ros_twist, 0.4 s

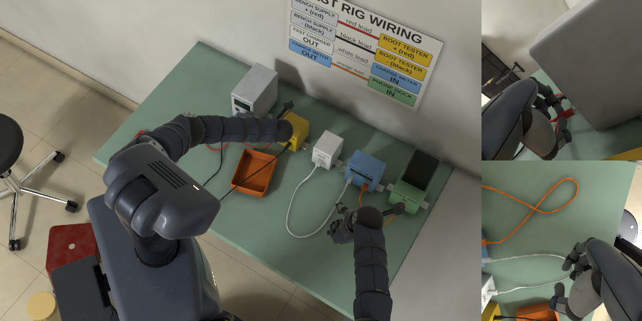R 526 116 148, -3 86 -51, -7 -51 -86, 11, tips 18 29 106, 17 66 107, 6 43 74, -10 41 66, -21 39 60. L 412 555 29, -13 30 -95, 61 -73 -31, 0, tips 18 -36 105, 19 -56 108, 7 -46 62, -10 -43 56, -22 -42 51. Base. Camera 72 -418 1569, 17 48 -86, 93 -38 -3

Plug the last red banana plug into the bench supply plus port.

right_twist: {linear: {x: 0.000, y: 0.000, z: 0.000}, angular: {x: 0.00, y: 0.00, z: 0.00}}
right_gripper: {position: 0.011}
right_thumb: {thumb_x: 0.000, thumb_y: 0.000, thumb_z: 0.000}
right_index: {index_x: 0.000, index_y: 0.000, index_z: 0.000}
right_middle: {middle_x: 0.000, middle_y: 0.000, middle_z: 0.000}
right_ring: {ring_x: 0.000, ring_y: 0.000, ring_z: 0.000}
right_little: {little_x: 0.000, little_y: 0.000, little_z: 0.000}
left_twist: {linear: {x: 0.003, y: 0.002, z: 0.001}, angular: {x: 0.00, y: 0.00, z: 0.00}}
left_gripper: {position: 0.000}
left_thumb: {thumb_x: 0.000, thumb_y: 0.000, thumb_z: 0.000}
left_index: {index_x: 0.000, index_y: 0.000, index_z: 0.000}
left_middle: {middle_x: 0.000, middle_y: 0.000, middle_z: 0.000}
left_ring: {ring_x: 0.000, ring_y: 0.000, ring_z: 0.000}
left_little: {little_x: 0.000, little_y: 0.000, little_z: 0.000}
cmd_vel: {linear: {x: 0.000, y: 0.000}, angular: {z: 0.000}}
